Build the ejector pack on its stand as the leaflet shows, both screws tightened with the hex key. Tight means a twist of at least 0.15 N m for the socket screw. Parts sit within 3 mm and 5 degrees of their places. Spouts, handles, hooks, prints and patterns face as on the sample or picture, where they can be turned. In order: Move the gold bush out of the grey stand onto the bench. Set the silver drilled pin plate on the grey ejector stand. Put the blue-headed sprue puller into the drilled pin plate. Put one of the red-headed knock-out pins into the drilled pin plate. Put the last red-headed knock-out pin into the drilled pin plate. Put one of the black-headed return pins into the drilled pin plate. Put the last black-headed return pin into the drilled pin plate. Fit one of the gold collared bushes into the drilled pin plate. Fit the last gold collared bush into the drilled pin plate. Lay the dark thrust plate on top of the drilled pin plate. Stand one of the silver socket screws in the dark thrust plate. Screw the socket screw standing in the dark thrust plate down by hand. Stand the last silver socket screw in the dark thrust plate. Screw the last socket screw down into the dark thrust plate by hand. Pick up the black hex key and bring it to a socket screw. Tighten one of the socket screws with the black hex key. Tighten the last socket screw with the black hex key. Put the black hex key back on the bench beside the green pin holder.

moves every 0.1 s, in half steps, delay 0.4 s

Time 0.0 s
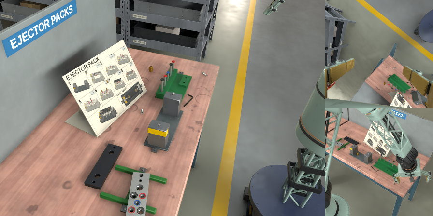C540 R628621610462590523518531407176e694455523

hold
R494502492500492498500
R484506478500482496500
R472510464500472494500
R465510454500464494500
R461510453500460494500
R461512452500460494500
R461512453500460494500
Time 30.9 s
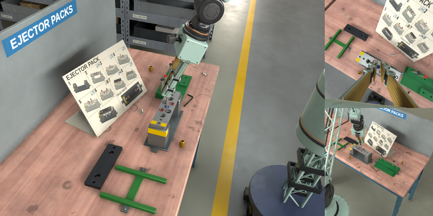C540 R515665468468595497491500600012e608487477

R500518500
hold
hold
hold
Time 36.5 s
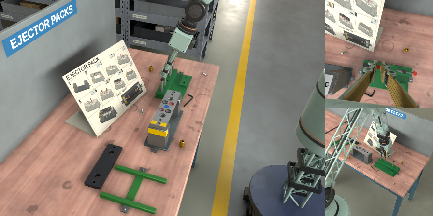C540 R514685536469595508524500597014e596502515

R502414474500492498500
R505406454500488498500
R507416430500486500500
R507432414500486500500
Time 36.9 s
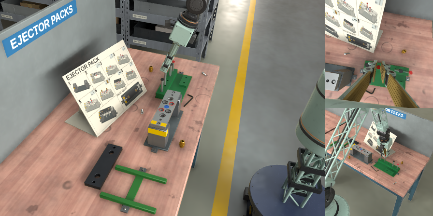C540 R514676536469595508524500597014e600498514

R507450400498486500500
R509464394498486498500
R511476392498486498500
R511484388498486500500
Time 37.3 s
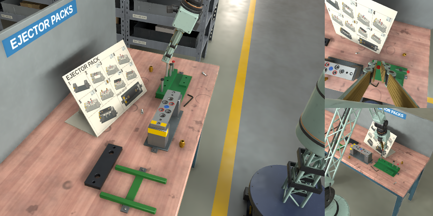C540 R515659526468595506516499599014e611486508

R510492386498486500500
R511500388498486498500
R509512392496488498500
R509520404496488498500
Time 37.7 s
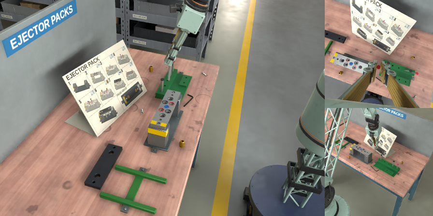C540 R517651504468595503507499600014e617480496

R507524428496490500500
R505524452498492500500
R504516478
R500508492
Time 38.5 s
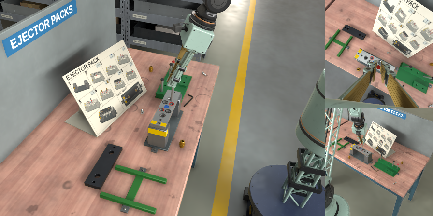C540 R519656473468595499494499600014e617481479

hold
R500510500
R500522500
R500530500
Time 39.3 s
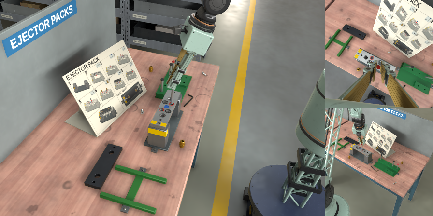C540 R519659473469595498494500600014e615482480

R500558498
R500550498
R500538500
R500520500
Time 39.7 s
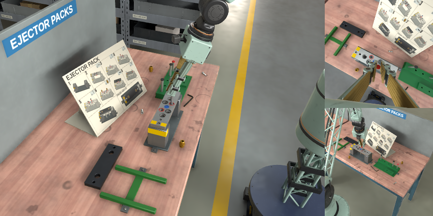C540 R520667473469595498494500600014e610486479

hold
hold
hold
R500500500500500500515
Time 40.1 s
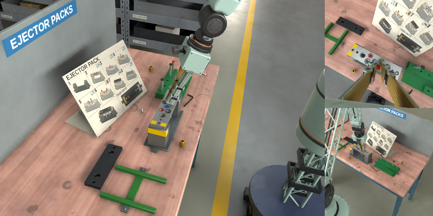C540 R520677473467595498494500600014e602492479

hold
hold
hold
hold
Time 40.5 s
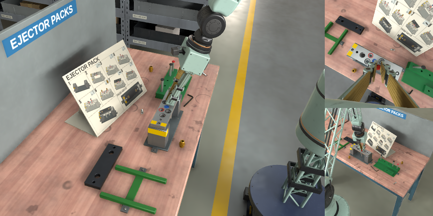C540 R520677473468595498494500600014e602493479

hold
hold
hold
R500484500
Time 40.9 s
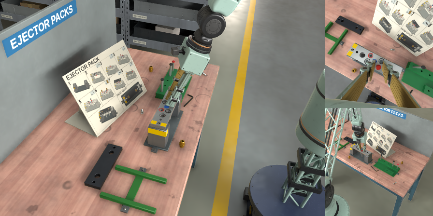C540 R520677473469595498494500600029e602493479

R500468506500500500503
R502466534500504500500
R503480566500510498500
R503496594500514498500
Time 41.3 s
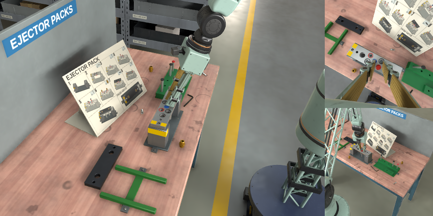C540 R520677473469595498494500600029e602493479

R503504604500516498500
R505508610500516500500
R505508610502516500500
R505508610502516500500
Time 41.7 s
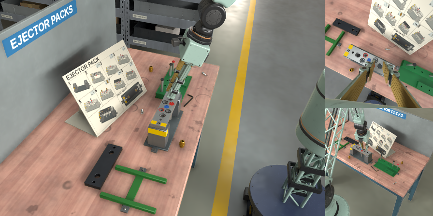C540 R520672482469595499498500600033e606489483

R503508610502516500500
R503508612502518500500
R505506612502518500500
R505506610502516500500
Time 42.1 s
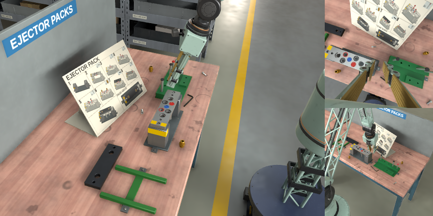C540 R521673503469595502509501600033e605490495

R505508612502516500500
R507508610504516502500
R505508610504516502500
R507506610504516502500
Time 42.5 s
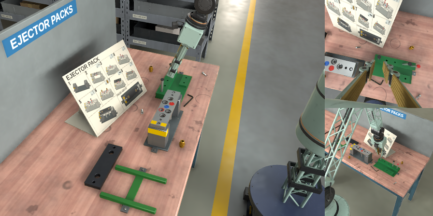C540 R522674525470595505520501598033e605492507

R505506610502516502500
R505506606504514504500
R505506598504512504500
R505506572504510502500
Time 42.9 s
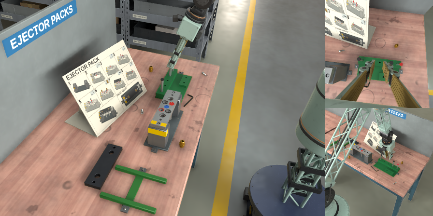C540 R523676547470595509531501595033e605494520

R505502552
R502500526
R502500510502502502500
hold
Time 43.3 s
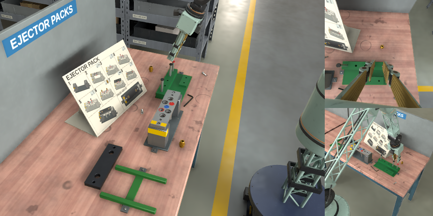C540 R523677565469594512539501592033e606497531

hold
hold
hold
R500514502
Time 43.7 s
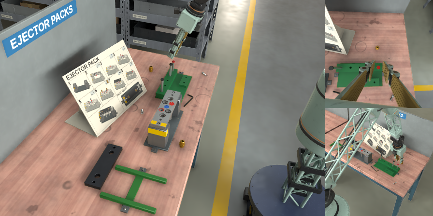C540 R524678572469594514541500591033e607498535

R502530502
R502540502
R502534500
R500520500
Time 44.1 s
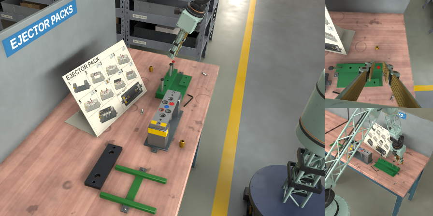C540 R524678572469594514542500591033e607498534

hold
hold
R502500500500500498467
hold
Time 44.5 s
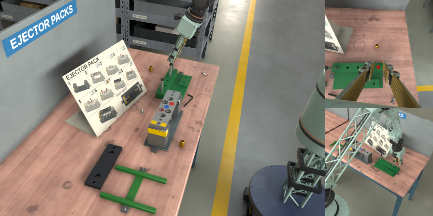C540 R524685572469594514542500591033e603502536

R500500500
hold
hold
hold
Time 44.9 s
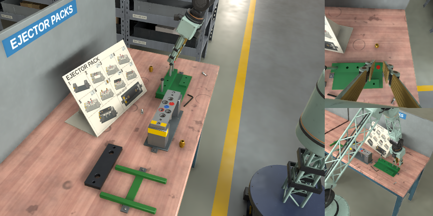C540 R524685572469594514541500591030e603503537

hold
hold
hold
hold
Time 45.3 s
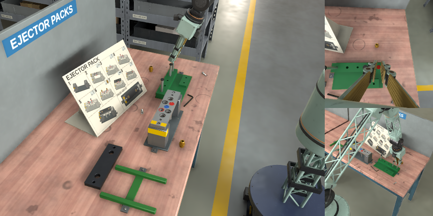C540 R524685572469594514541500591014e603503536

R500480500
R500458500
R500432496500498500500
R498420490500494500500
R496408476500490500500
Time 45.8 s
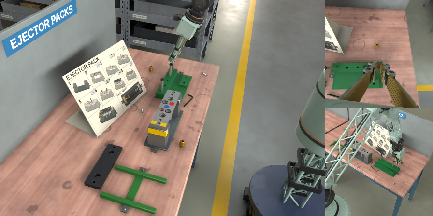C540 R524685572470594514542500591013e603503536

R495402456500488500500
R491410434500486498500
R489422416500486498500
R485440404498486498500
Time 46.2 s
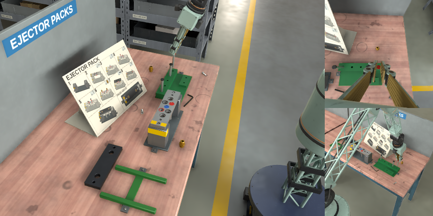C540 R524671571469594514539500592013e609495533

R485452396498486500500
R485466390498484500500
R483474386498484500500
R484482386496484500500
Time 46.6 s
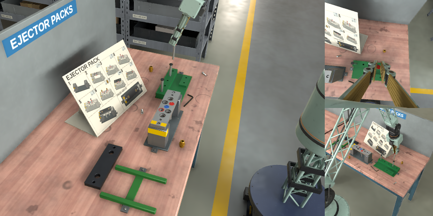C540 R523655560468594512531499595013e619484523

R484488384496486500500
R484492382496484500500
R484498382498484500500
R484504384498484500500
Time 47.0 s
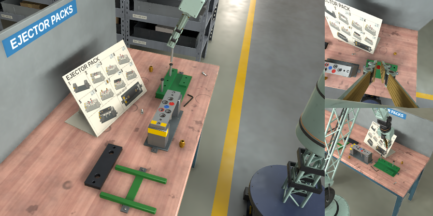C540 R519646535467594509521498598013e623478510

R484506384496486500500
R482510382496486500500
R484514384496484500500
R484520384498484500500
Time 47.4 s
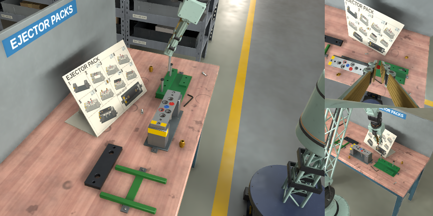C540 R516645511466594505510498599013e623477499

R484522386498484500500
R485528390496486500500
R487534402496486500500
R491536426496488502500
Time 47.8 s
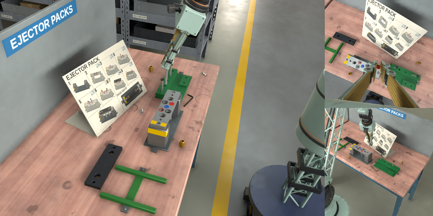C540 R513646491466594502502499600013e620478488

R495532452496492502500
R498520478
R500506496498498500500
R500500502
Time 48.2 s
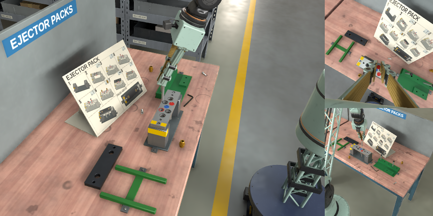C540 R510652467467594498491498600013e615482477

hold
hold
hold
R502510502
